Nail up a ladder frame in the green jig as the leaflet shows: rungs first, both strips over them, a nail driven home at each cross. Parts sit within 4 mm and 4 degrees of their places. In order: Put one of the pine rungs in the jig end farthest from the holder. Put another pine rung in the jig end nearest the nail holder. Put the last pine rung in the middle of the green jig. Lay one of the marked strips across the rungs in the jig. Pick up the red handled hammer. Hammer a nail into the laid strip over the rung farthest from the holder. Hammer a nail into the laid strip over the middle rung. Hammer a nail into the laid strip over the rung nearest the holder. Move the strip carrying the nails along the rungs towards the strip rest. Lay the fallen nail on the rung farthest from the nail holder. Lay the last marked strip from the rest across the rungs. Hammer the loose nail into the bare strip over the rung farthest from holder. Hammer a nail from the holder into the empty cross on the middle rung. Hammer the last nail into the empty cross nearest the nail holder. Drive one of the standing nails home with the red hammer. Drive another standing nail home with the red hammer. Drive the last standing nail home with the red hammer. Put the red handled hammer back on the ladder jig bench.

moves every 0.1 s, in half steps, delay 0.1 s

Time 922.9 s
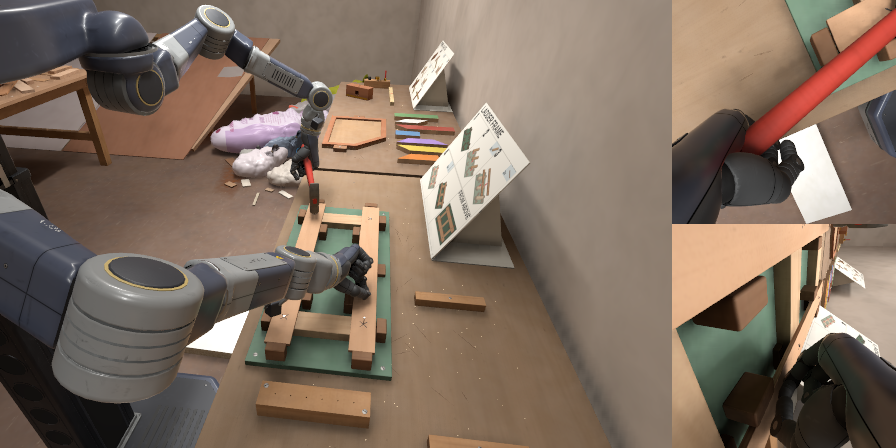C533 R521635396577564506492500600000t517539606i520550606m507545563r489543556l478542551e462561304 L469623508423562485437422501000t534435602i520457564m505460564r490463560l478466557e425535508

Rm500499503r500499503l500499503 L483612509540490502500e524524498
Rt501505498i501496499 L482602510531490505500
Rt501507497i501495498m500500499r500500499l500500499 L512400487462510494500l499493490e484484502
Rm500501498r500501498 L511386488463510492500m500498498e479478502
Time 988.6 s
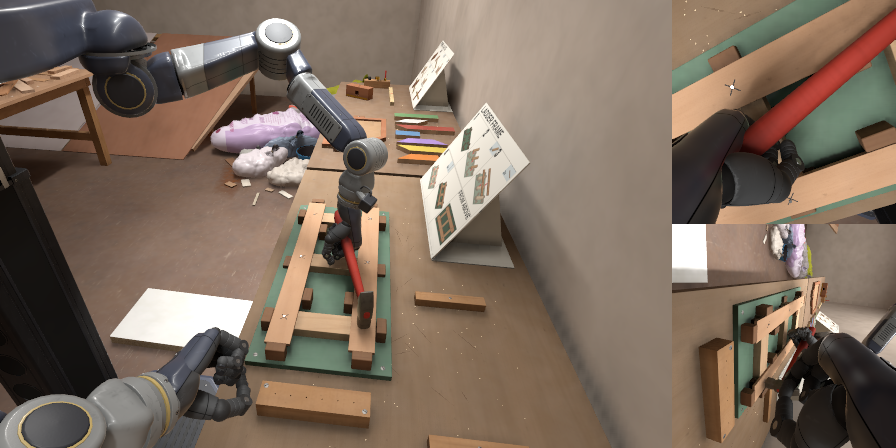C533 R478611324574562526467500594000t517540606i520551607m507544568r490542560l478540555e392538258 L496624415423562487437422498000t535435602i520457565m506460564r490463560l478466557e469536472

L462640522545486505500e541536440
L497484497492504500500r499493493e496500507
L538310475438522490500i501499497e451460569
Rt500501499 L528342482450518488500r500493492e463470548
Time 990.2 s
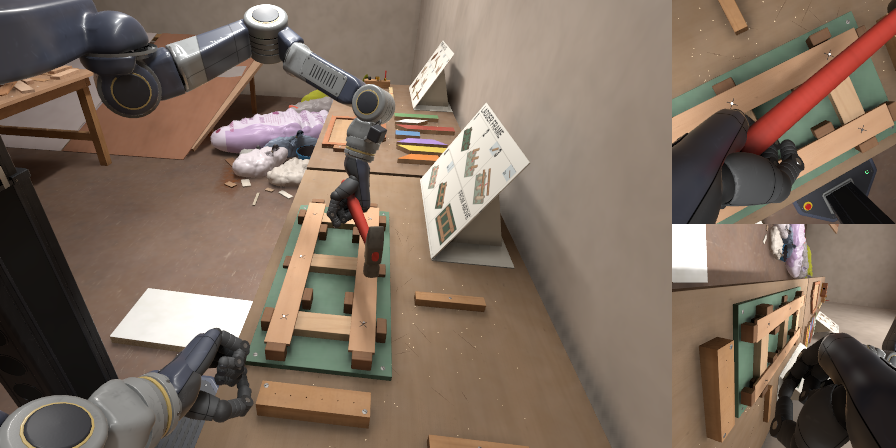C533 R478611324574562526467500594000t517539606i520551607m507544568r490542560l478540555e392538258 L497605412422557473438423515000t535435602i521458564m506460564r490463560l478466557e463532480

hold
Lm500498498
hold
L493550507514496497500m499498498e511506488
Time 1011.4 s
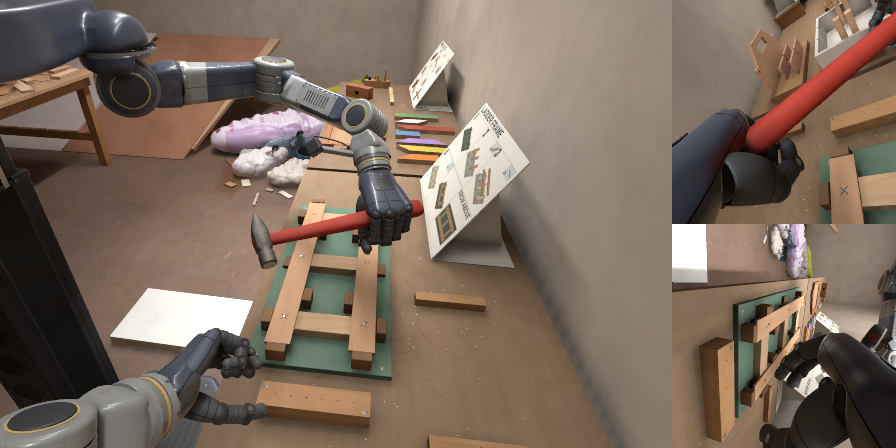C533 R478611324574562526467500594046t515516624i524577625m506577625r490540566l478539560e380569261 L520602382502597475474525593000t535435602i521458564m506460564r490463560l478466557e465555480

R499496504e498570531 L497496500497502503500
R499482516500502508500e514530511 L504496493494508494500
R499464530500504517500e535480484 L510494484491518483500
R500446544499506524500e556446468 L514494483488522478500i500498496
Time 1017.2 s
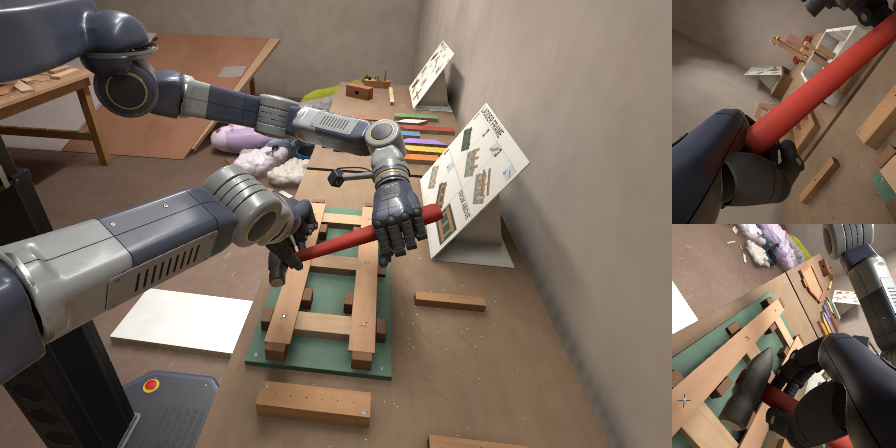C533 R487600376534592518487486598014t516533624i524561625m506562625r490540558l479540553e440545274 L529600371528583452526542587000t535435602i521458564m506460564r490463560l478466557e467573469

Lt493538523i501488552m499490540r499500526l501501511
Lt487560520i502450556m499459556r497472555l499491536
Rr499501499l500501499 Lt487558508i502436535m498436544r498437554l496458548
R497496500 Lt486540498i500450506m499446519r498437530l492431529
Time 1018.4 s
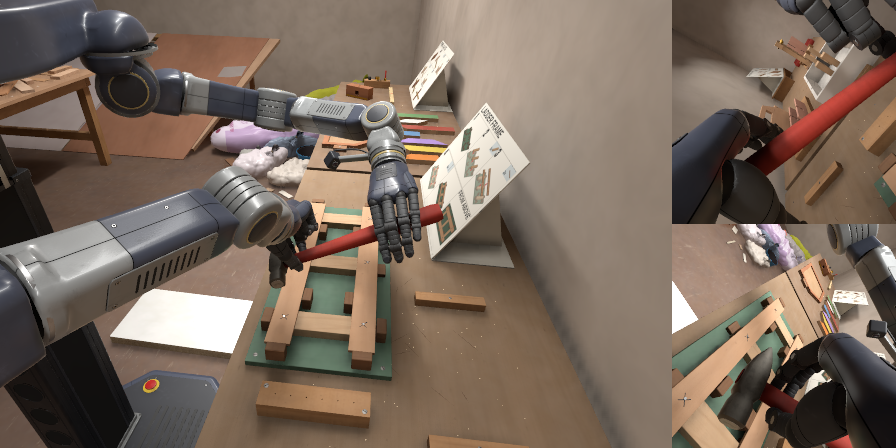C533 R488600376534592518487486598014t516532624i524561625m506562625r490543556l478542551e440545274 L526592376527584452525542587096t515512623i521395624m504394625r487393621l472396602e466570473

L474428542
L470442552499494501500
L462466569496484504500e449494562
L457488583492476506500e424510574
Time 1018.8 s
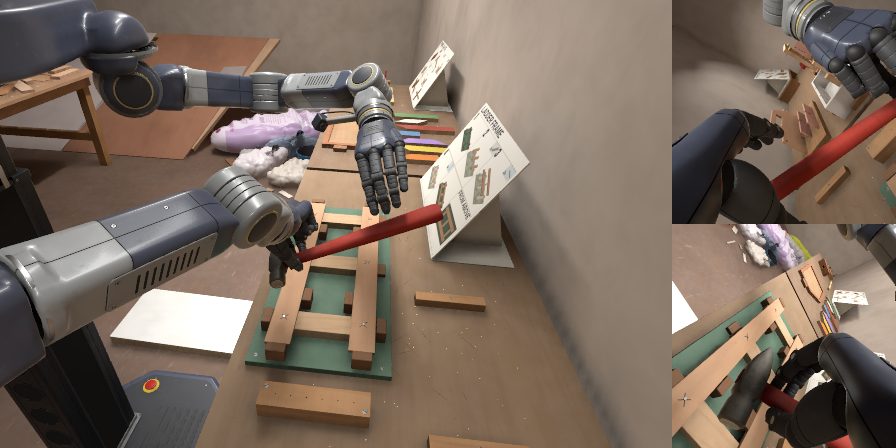C533 R488600376534592518487486598014t516532624i524561625m506562625r490543556l478542551e440546274 L520579387528583452521543588096t515512623i521395624m504394625r487393621l472396602e461563483

L455504590490470507500e404524574
L454512592490468507500e397528565
L453516590490468507500e391528553
R497488514507498498500 L454516589490468507500e386526544
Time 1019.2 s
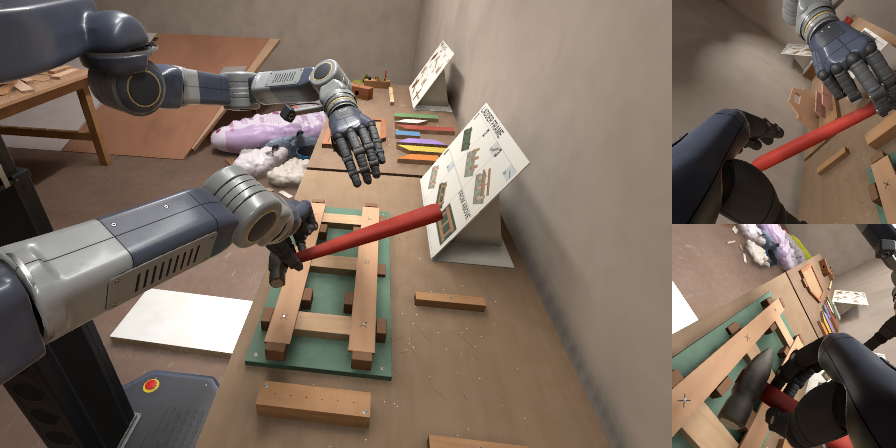C533 R487600376534592518487486598014t516532624i524561625m506562625r490543556l478542551e440546274 L511580408535582454498550587096t515512623i521395624m504394625r487393621l472396602e441567500

R501474542518498498500 L454514589492468506500e385524531
R503464564527498498500 L455514590492468506500e383524518
R503454569531500496500 L455514590490468507500e383522507
R506450569532502498500 L455514590490468507500e384520497
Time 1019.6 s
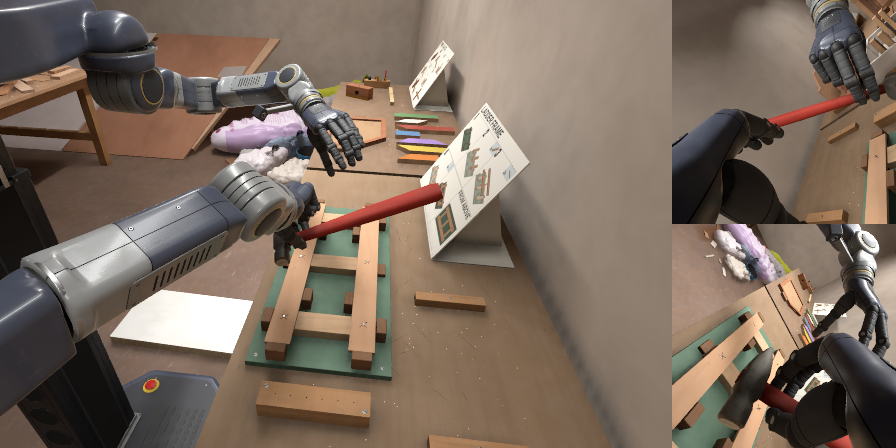C533 R488594387535588532485472595014t516532624i524561625m506561625r490543556l478542551e443551276 L502583428542580457474556579096t515512623i521395624m504394625r487393621l472396602e414573507

R509448569532504498500 L454514589492468509500e391518487
R508456558530504498500 L461512576493474507500e409514482
R508468538521504498500 L470508552494482503500e447534472
R508476524514506500500t499512496i499494498m500496498 L480504536497488503500e482596444
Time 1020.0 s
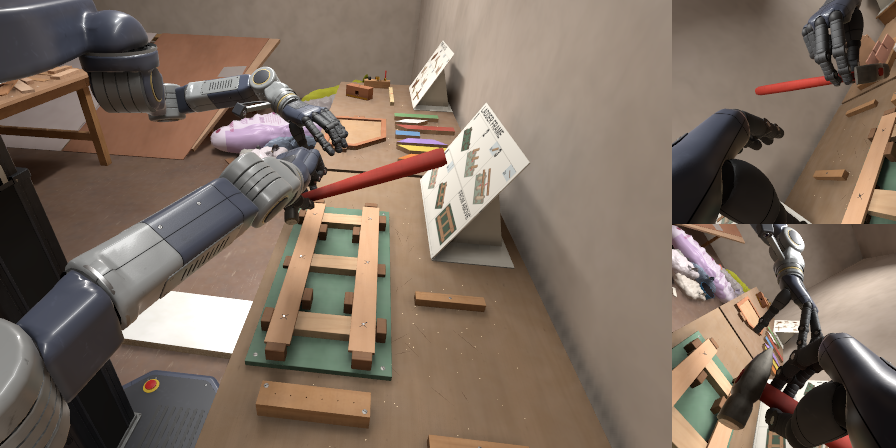C533 R491584401538578550487451586014t516532624i524561625m506561625r490543556l478542551e448558281 L494586446547579462455559567096t515512623i521395625m504394625r487393621l472396602e389578505

R506478522514506500500 L482504533497488503500e514634416
R506478522514504500500 L482506536496486504500e521614415
R509472528517508500500 L476506549496482504500e523592412
R516462541521514501500 L463510570494474506500e526582403
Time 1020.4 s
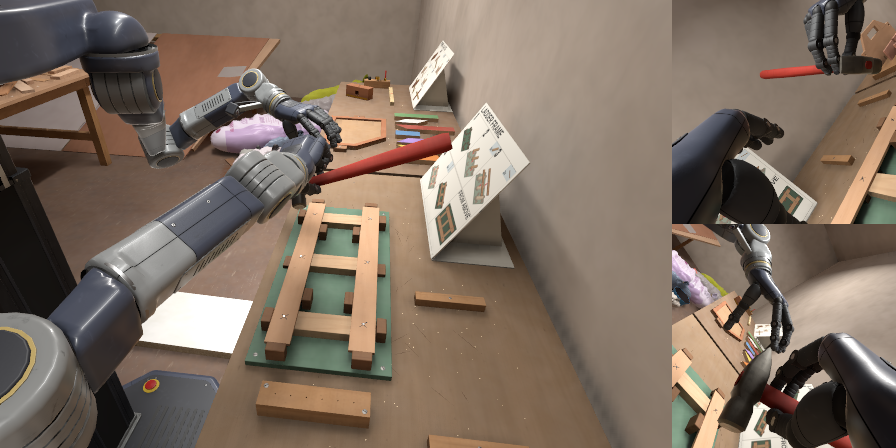C533 R494580407540573556491443581014t515532624i524560625m506561625r490543556l478542551e450560284 L490587455549579464448560560096t515512623i521395625m504393625r487393621l472396602e388601489

R524464548524518504500 L457514583492470509500e525564410
R528468546523522505500 L457514583492470509500e523540436
R531474540521524507500 L463510570493474507500e519524460
R533482532517526508500 L473506552496482504500e515512478
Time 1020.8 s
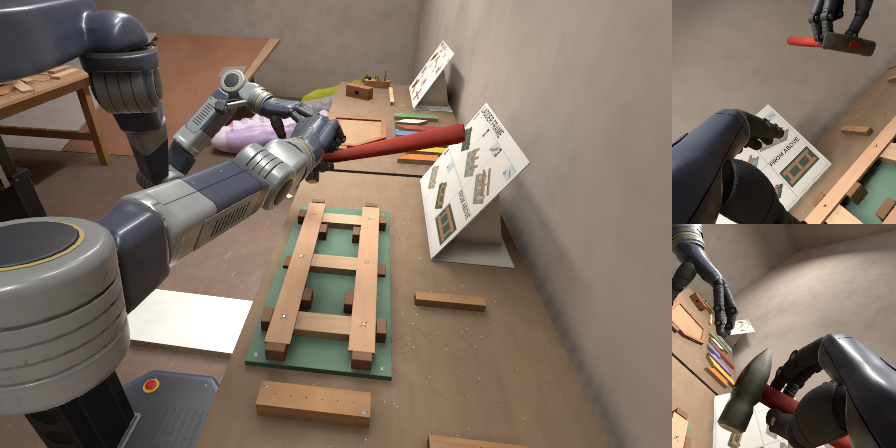C533 R500573418546564561504430571014t515532624i524560625m506561625r490543556l478542551e457545292 L482590473553580470433560543096t515512623i521395625m504393625r487393621l472396602e393616470

R533494526512528508500 L485502530497490503500e511506491
R533504520507530510500 L493500510
R529514516502530513500
R522524512497528514500
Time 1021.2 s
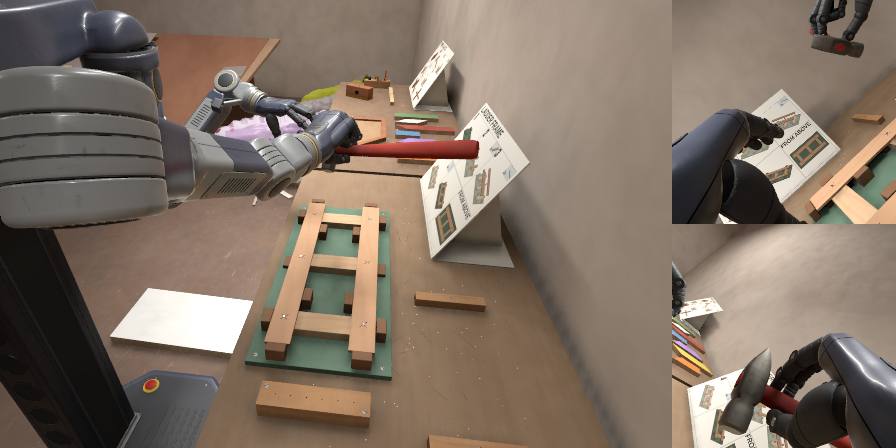C533 R508573424553564556524425562014t514531624i523560625m506561625r490543556l478542551e461527308 L479591479553580472429560537096t515512623i521395625m504393625r487393621l472396602e395618466

R516534510493528516500e506478561
R510540507489526517500t501514496m500496499e506488555
R502544504483524517500e504490548
R494548500481522517500e505500541
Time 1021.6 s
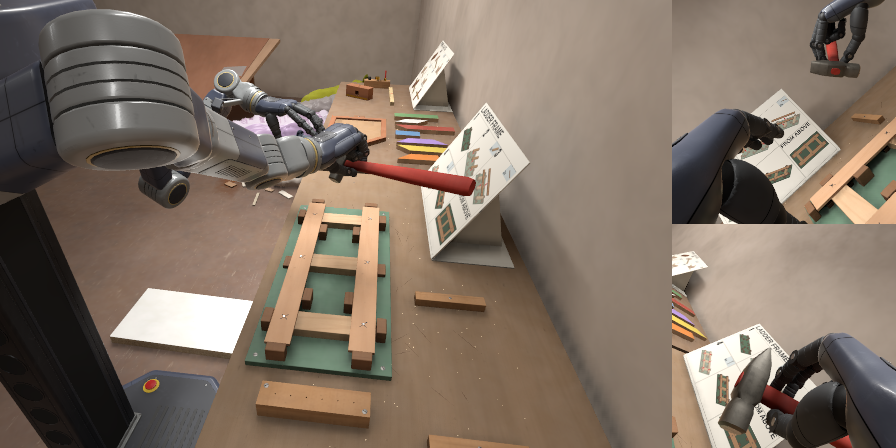C533 R512582426554573541546433559014t514532624i523560625m506561625r490543556l478542551e463522321 L479591479553580472429560537096t515512623i521395625m504393625r487393621l472396602e395618466

R489552497481518517500e507510537
R483552498481516517500e506514531
R479548496479514519500e506514528
R474544495479512519500e505512527
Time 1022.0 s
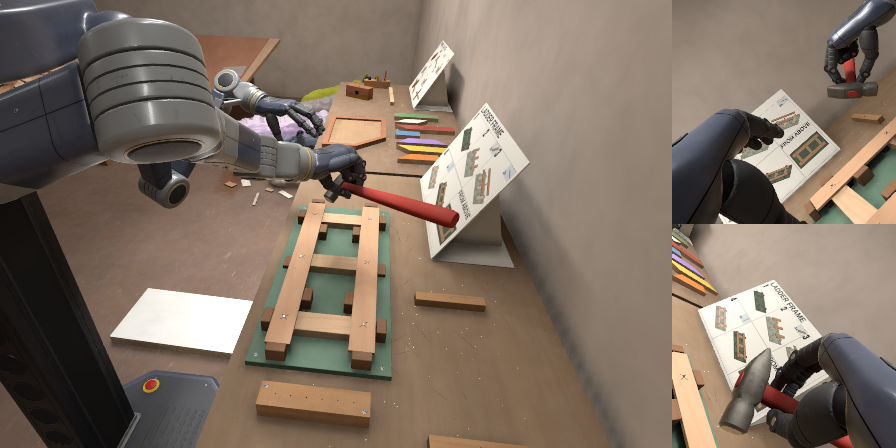C533 R509595425547585522562450560014t514532624i523560625m507562625r490543556l478542551e464524329 L479591479553580472429560537096t515512623i521395625m504393625r487393621l472396602e395618466

R479532493485508513500e503508520
Rt502513496
R496498496497500500500
hold
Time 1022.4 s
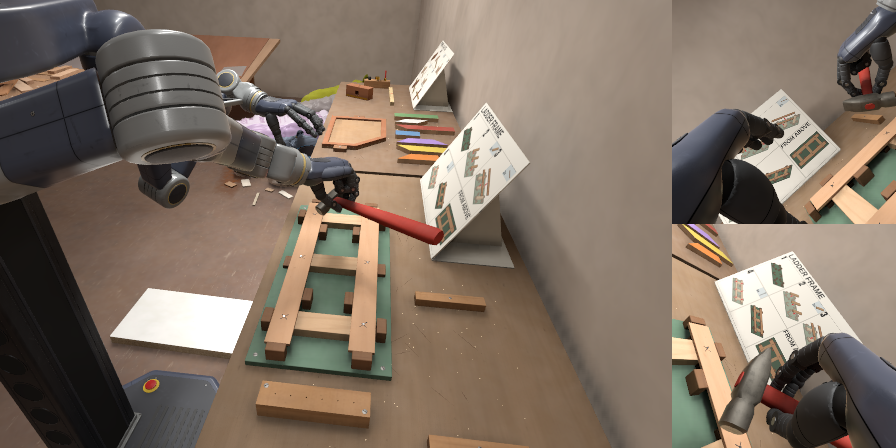C533 R506601424541590512569461561014t515532624i524560625m507562625r490543556l478542551e465526333 L479591479553580472429560537096t515512623i521395625m504393625r487393621l472396602e395618466

hold
B501501503
B505504512
B511508525
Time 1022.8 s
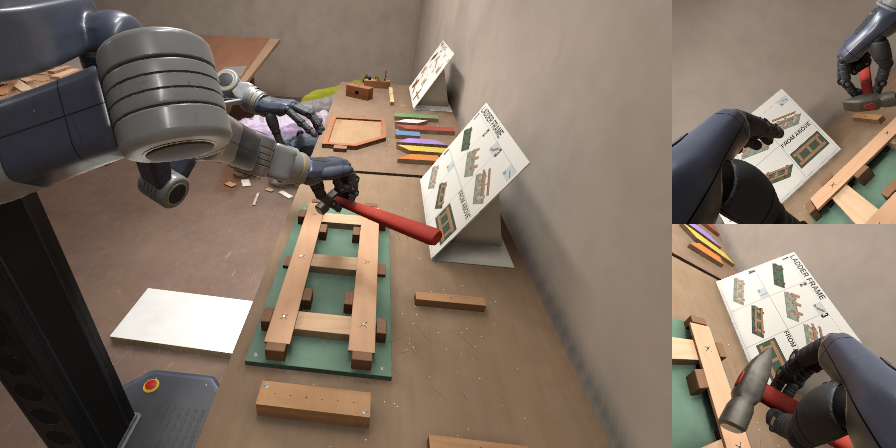C533 R506601425541590512568461562014t515532624i524560625m507562625r490543556l478542551e465526333 L479591480553580473429560536096t515512623i521395625m504393625r487393621l472396602e395618466

B517513538
B522517549
B525520558
B528523565
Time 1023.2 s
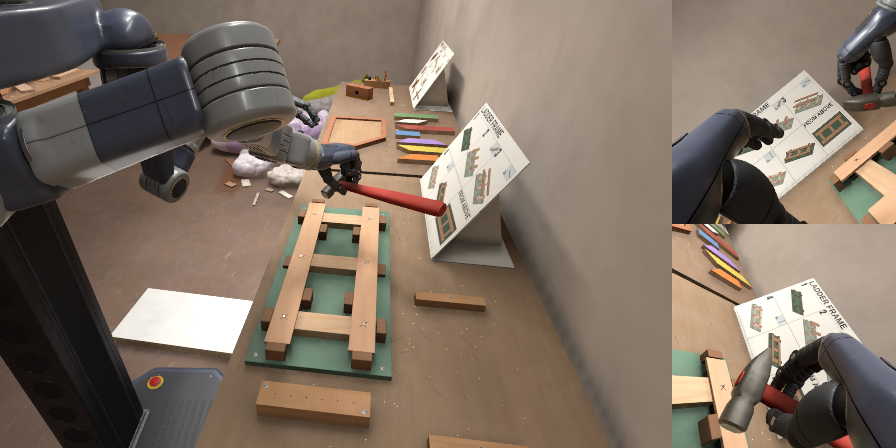C533 R509601446539590517560461570014t515532624i524560625m507562625r490543556l478542551e478526348 L475591497556580480425560527096t515512623i521395625m504393625r487393621l472396602e394618473

B530525570
B531525573
B531525574
L497498497 B530525572
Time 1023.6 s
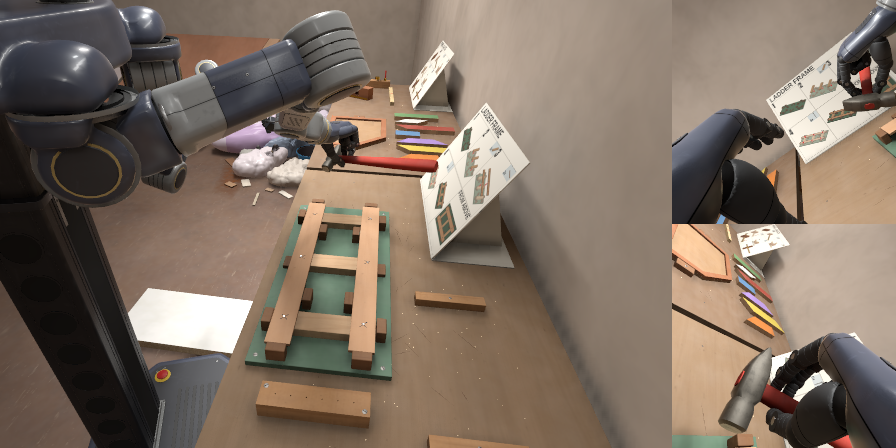C533 R507601484535590525543461582014t515532624i524560625m507562625r490543556l478542551e497526380 L462591526559580492421560510096t515512623i521395625m504393625r487393621l472396602e389618484

B529524567
B526521560
B522518551
B517514540
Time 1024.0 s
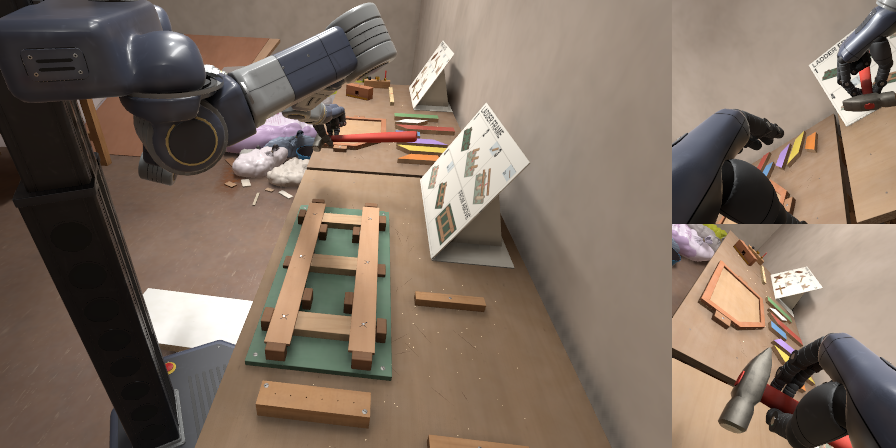C533 R498601517529591531526461589014t515532624i524560625m507562625r490543556l478542551e510526414 L446592550560580504420560494096t515512623i521395625m504393625r487393621l472396602e382618493

B512509529
B507505516
hold
hold
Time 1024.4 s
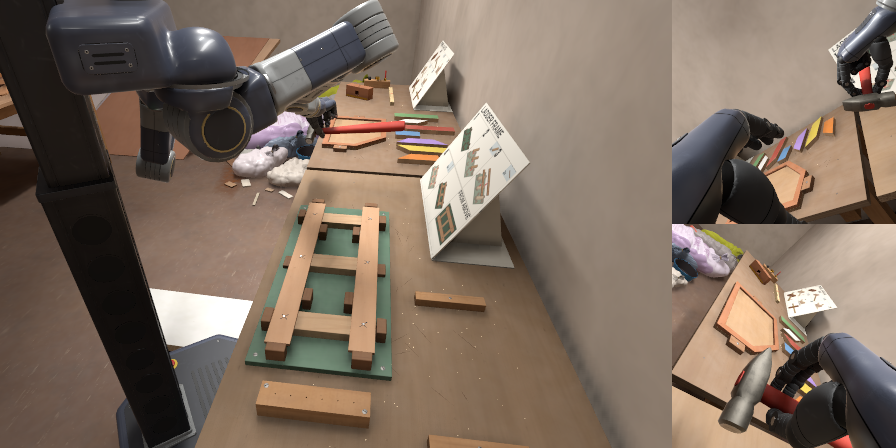C533 R492601529527590533519461590014t515532624i524560625m507562625r490543556l478542551e513525430 L438591557559580509421560488096t515512623i521395625m504393625r487393621l472396602e378618497

Rt503513496
hold
hold
hold
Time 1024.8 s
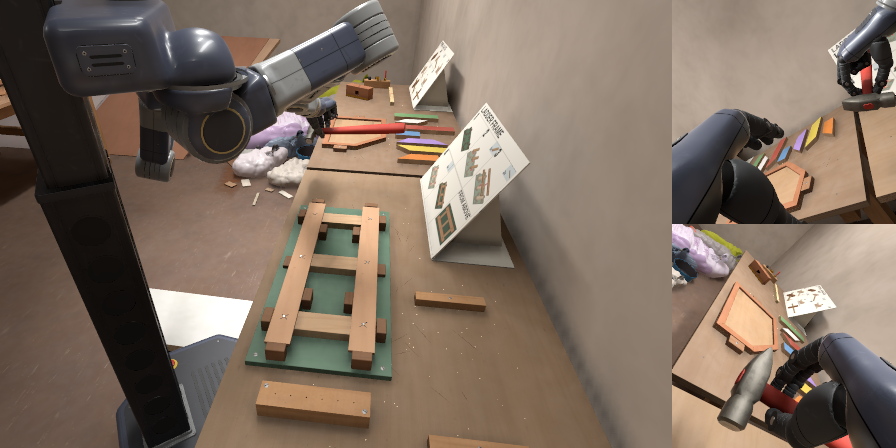C533 R493601528527590533519461590014t516532624i524561625m507561625r490543556l478542551e513526430 L438591557559580509421560488096t515512623i521395625m504393625r487393621l472396602e378618497

hold
hold
R501512499493500504500
R504528504486500512500
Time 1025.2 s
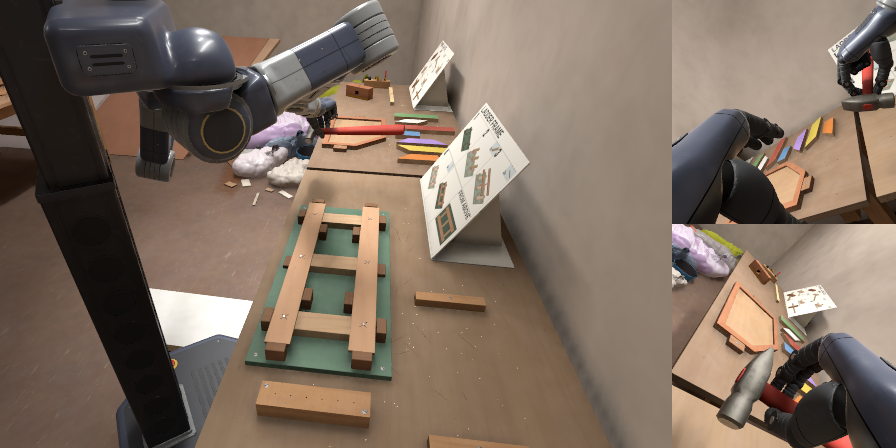C533 R493601528526591533519462590014t517532624i524561625m507561625r490543556l478542551e513526430 L438591557559580509421560488096t515512623i521395625m504393625r487393621l472396602e378618497

R506540508482500516500t500513496
R509544508479498516500e500526511
R507546507478498517500
R507546507479500519500
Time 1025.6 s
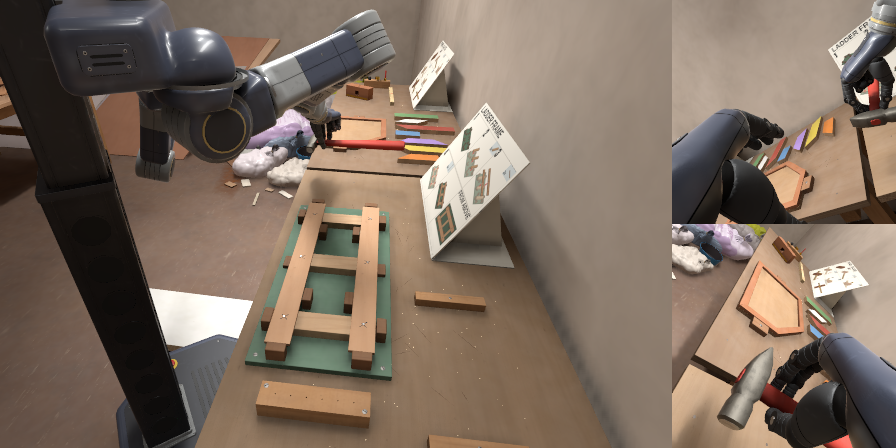C533 R494612530515597518522479595014t516532624i524561625m507561625r490543556l478542551e512529433 L438591557559580509421560488096t515512623i521395625m504393625r487393621l472396602e378618497

R507546507479500519500
R507548507479498516500e492536520
R504550507485498513500e493544519
R503554503489500509500e495548514
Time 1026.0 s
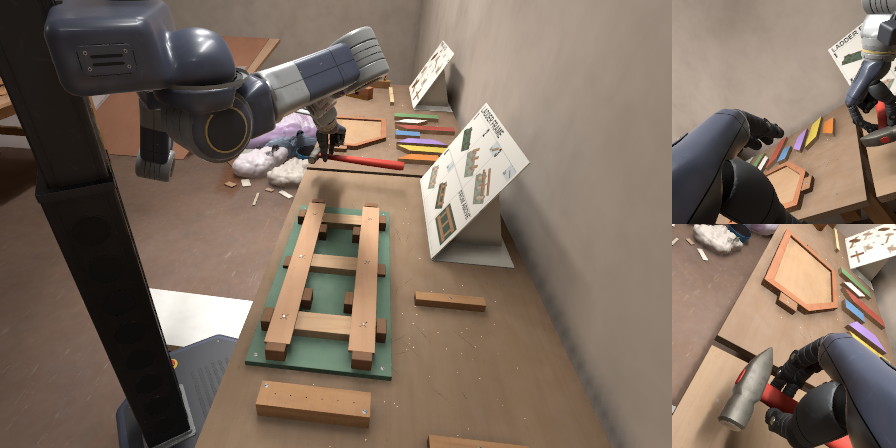C533 R495624532501600503523497597014t516532624i524561625m507561625r490543556l478542551e511536437 L438591557559580509421560488096t515512623i521395625m504393625r487393621l472396602e378618497

R500550500494500506500e493546516
R501542499497500503500e495536509
R500536497e494526506
R499528499e494520506
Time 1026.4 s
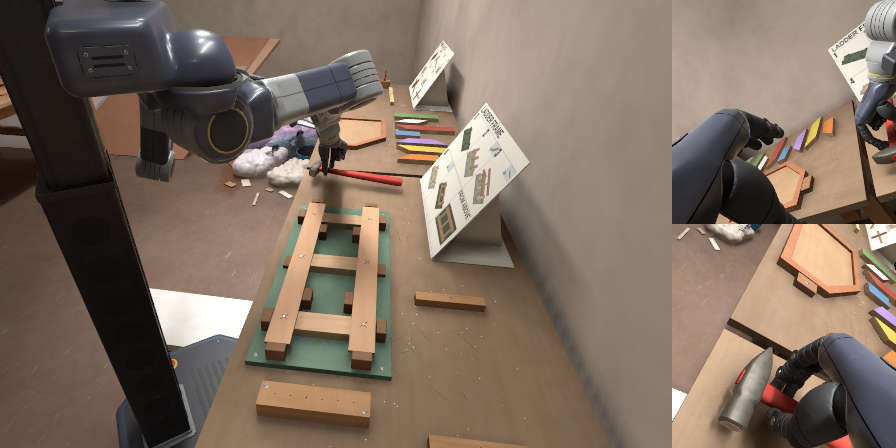C533 R496635532497600498523503597014t515532624i524561625m507562625r490543556l478542551e509546440 L438591557559580509421560488096t515512623i521395625m504393625r487393621l472396602e378618497

R497514497
hold
hold
R500496497
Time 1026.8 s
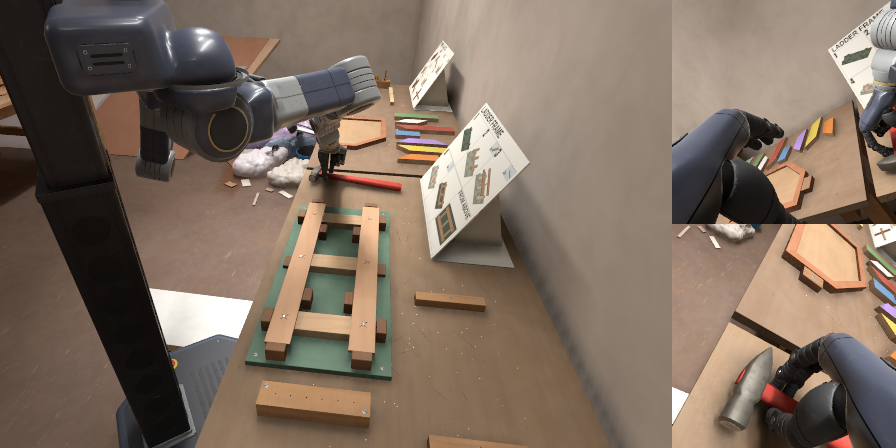C533 R495639532497600498524502597014t515532624i524561625m507562625r490543556l478542551e509548441 L438591557559580509421560488096t515512623i521395625m504393625r487393621l472396602e378618497

hold
R500500497
R500504497
R500506497
R499506499
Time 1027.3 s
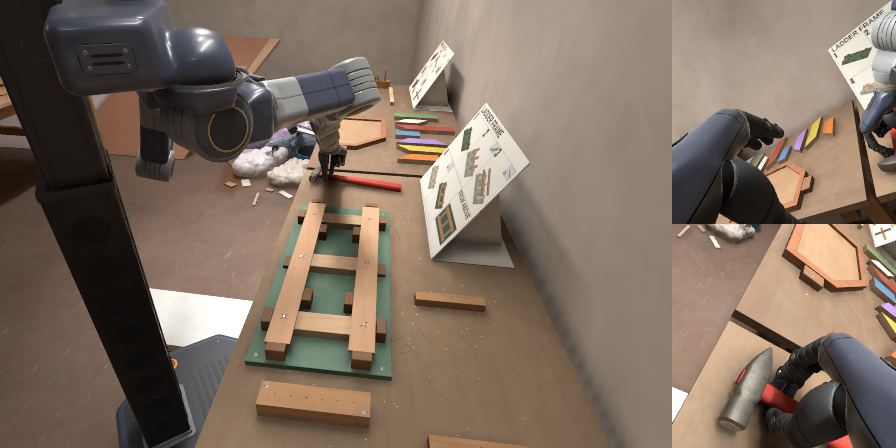C533 R496640532497600498524503597014t515532624i524561625m507562625r490543556l478542551e508549441 L438591557559580509421560488096t515512623i521395625m504393625r487393621l472396602e378618497

R499502499
R500498497
hold
hold
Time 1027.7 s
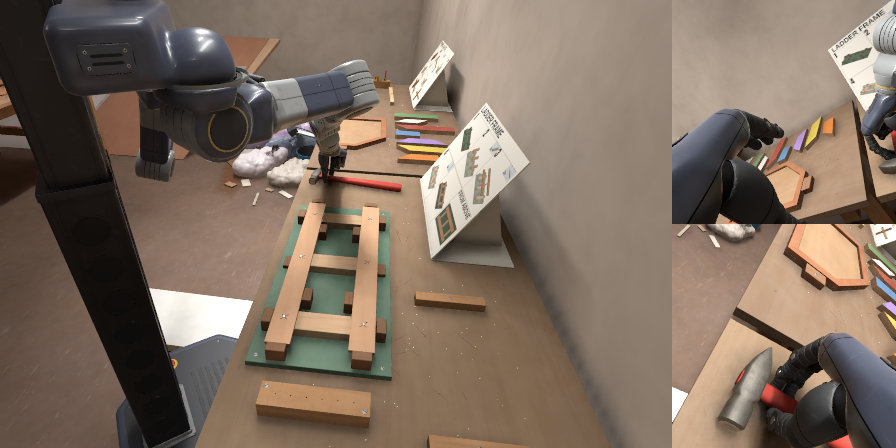C533 R496641532497600498523502597014t516532624i524561625m507561625r490543556l478542551e508550441 L438591557559580509421560488096t515512623i521395625m504393625r487393621l472396602e378618497

R500500497t500507498i500497499m500498499
Rt500501500i500500501m500499500
Rt500499500i500502500m500502500
Rt500498500i500503500m500503500
Rt500497500i500504500m500504500
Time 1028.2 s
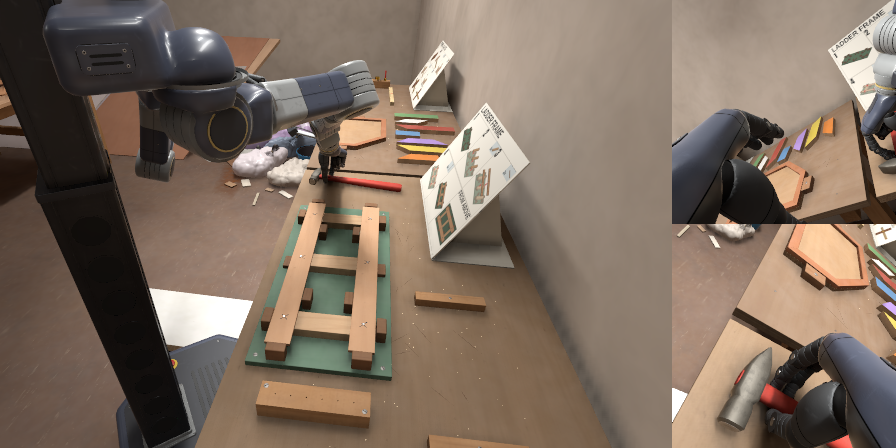C533 R496641532497600498523502597016t515530624i524562625m507562625r490543556l478542551e508550441 L438591557559580509421560488096t515512623i521395625m504393625r487393621l472396602e378618497

Rt500492500i500508500m500509500r500499502l500499501
Rt500488500i500515500m500516500r500496503l500499503
Ri500516500m499516500r500499505l500499503
Ri500513500m499512500r500499503l501499505
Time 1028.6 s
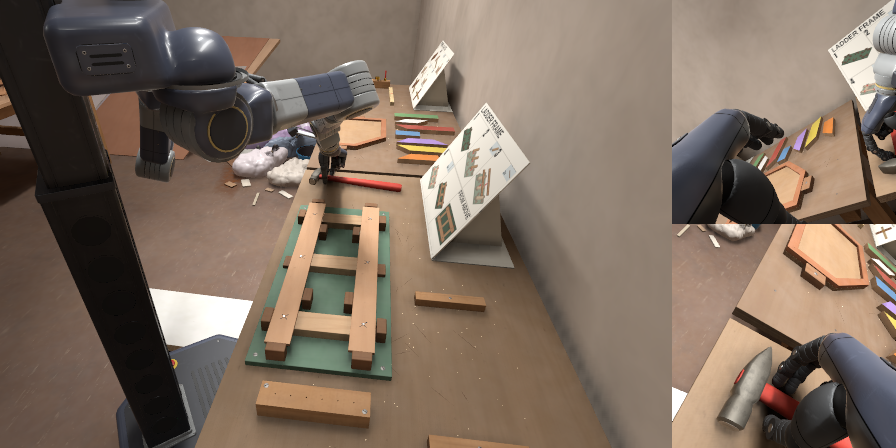C533 R496641532497600498524502597034t515523624i524571625m507572625r490541558l478541552e508550441 L438591557559580509421560488096t515512623i521395625m504393625r487393621l472396602e378618497

Rr500501505l500500503
Ri500501500l500500503
Ri500496500m500501501r500501503
Ri500494500m501500501r500500502
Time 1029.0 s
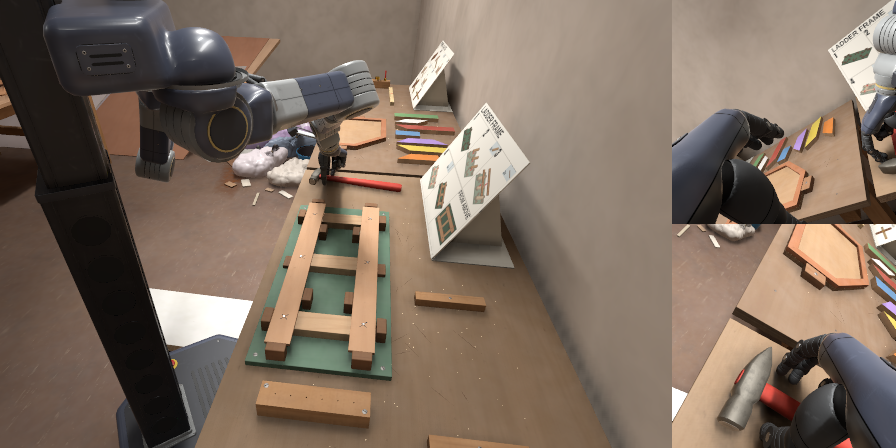C533 R496641532497600498524502597050t515517624i524583625m506582624r490541563l478540557e508550441 L438591557559580509421560488096t515512623i521395625m504393625r487393621l472396602e378618497

Ri500495500m501499501l501500501
R498498496500498500500m501498501r500499501
R497498497m500497501r500499501
R497494497m500496500l500499501
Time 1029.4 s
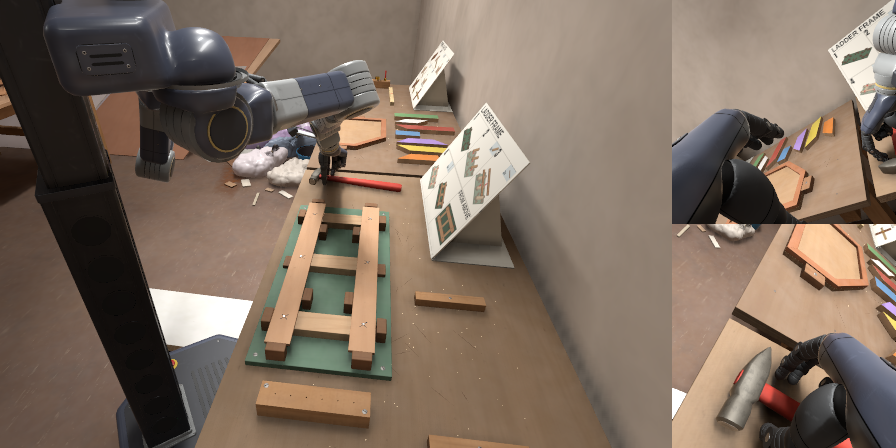C533 R496641532498600498523502597047t515517624i524577625m506581625r490541565l479540558e508550441 L438591557559580509421560488096t515512623i521395625m504393625r487393621l472396602e378618497

R498488496m500497500
R500474497m500498500
R501456499m500499500e504474496
R500440497e507462490
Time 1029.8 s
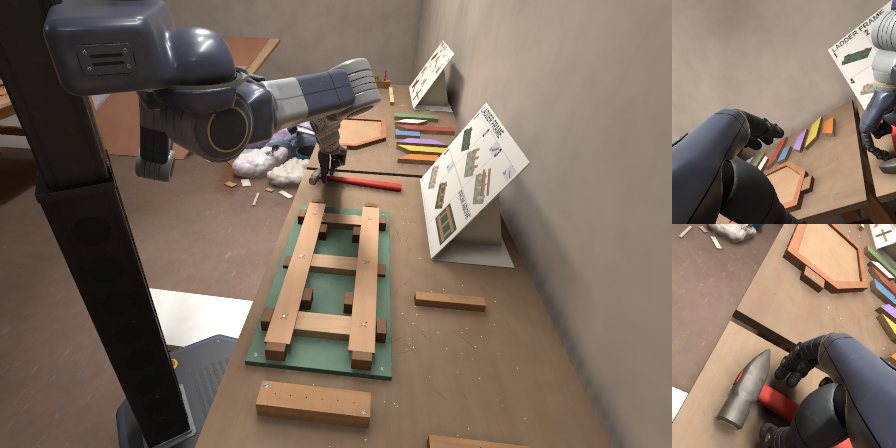C533 R496638532497600498523502597045t515517624i524577625m506577626r490540566l478539559e509549440 L438591557559580509421560488096t515512623i521395625m504393625r487393621l472396602e378618497

R498432493501500499500e508458488
R497428480506500497500e512444478
R496428458511502491500e518426461
R496428435515502487500e530436443
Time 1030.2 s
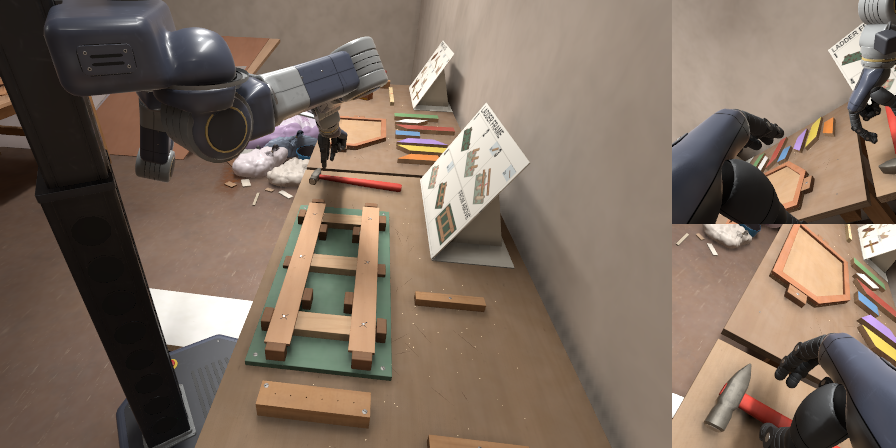C533 R496624531499600500523500597045t515517624i524577625m506577626r490540566l478539559e511538437 L438591557559580509421560488096t515512623i521395625m504393625r487393621l472396602e378618497

R494430420519500485500e535448428
R492432412522500483500
R491434411524502481500
R491436414522502483500e533490419
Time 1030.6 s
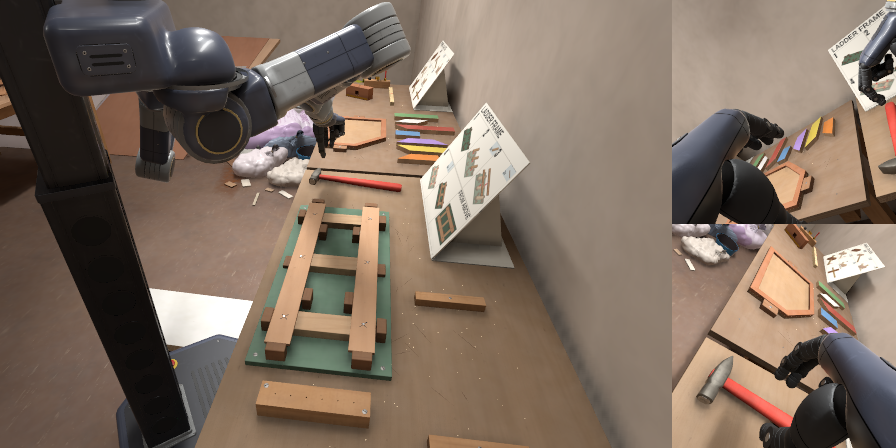C533 R495608515511598515523483596045t515517624i524577625m506577626r490540566l478539559e518525422 L438591557559580509421560488096t515512623i521395625m504393625r487393621l472396602e378618497

R492438418521500484500e532506420
R496448432519500485500e523502433
R496462449514500488500
R496478469507500493500
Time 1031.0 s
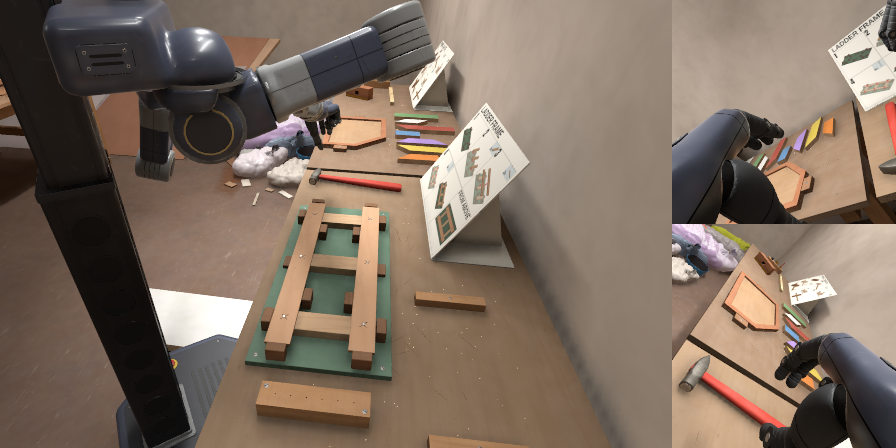C533 R494595499523592531520464591045t515517624i524577625m506577626r490540566l478539559e524523405 L438591557559580509421560488096t515512623i521395625m504393625r487393621l472396602e378617497

R498490487
hold
hold
hold
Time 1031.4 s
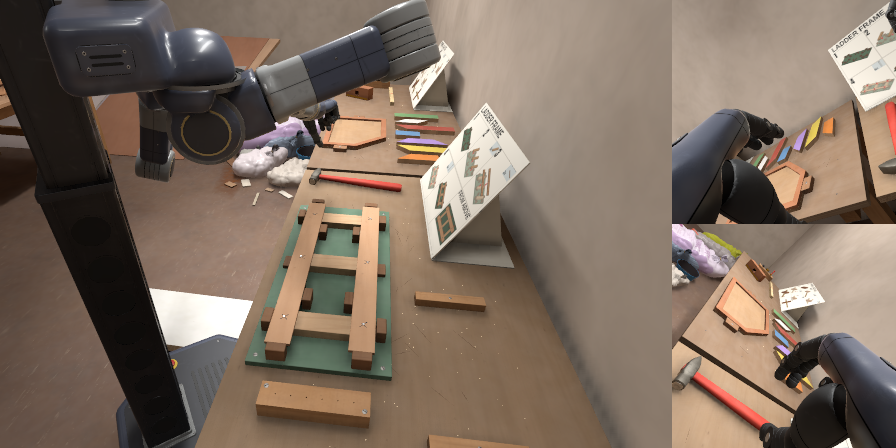C533 R493592495526590534519461590045t515517624i524577625m506577626r490540566l478539559e524523401 L438591557559580509421560488096t515512623i521395625m504393625r487393621l472396602e378618497

hold
hold
R501498496
hold
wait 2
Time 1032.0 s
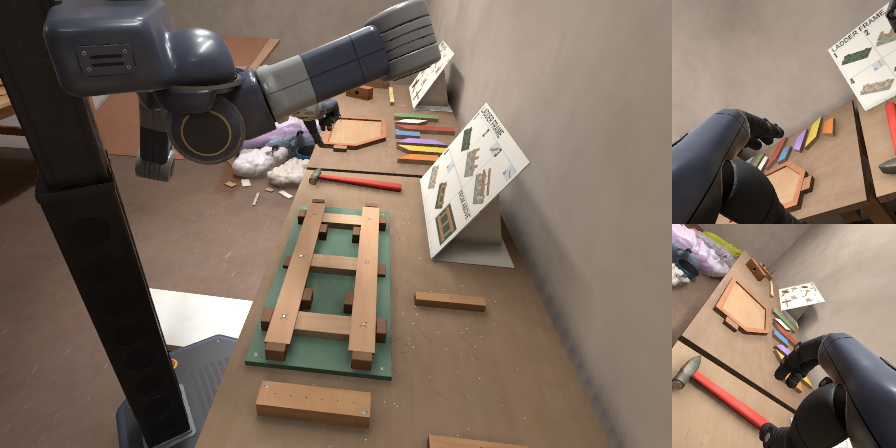C533 R494592495526590534519461590045t515517624i524577625m506577626r490540566l478539559e524522401 L438591557559580509421560488096t515512623i521395625m504393625r487393621l472396602e378618497

hold
hold
hold
hold
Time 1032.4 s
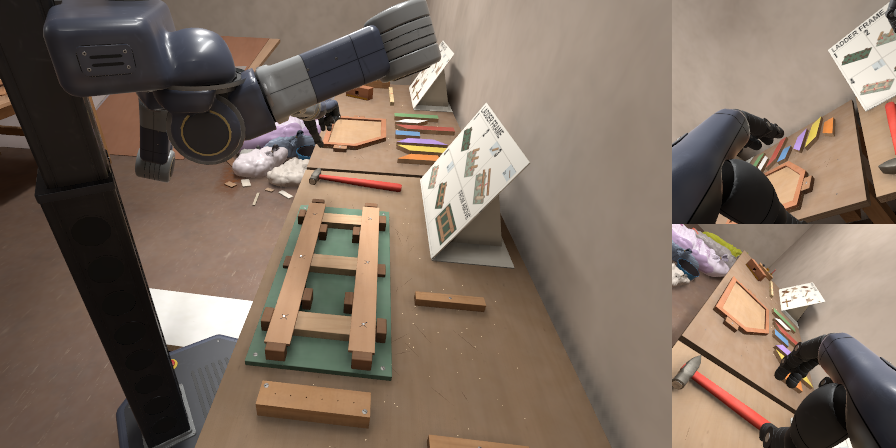C533 R494592495526590534519461590045t515517624i524577625m506577626r490540566l478539559e524522401 L438591557559580509421560488096t515512623i521395625m504393625r487393621l472396602e378618497

hold
hold
hold
